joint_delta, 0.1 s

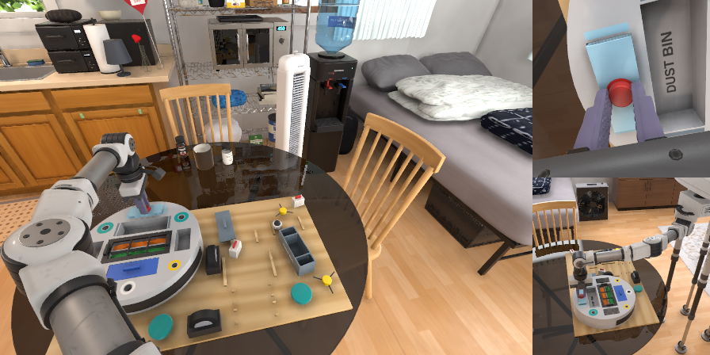R joints -33 94 101 48 79 84 86, 914 115 106, 1 0 -100, -98 18 -1, 21. Torso joints 592. Base. Camera 246 -33 657, 73 -30 -61, -37 -93 0

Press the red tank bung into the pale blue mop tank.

R508481509486506488507479 T498 B500500500
